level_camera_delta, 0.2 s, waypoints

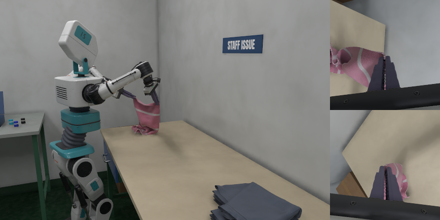R -64 379 1998, 30 87 39, -42 48 -77, 5. L -253 353 2123, 75 49 45, 36 -87 35, 4. Base. Camera 1441, 0 21 98, 100 2 0

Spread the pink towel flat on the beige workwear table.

R494469498506504498500 L500472505497503501501
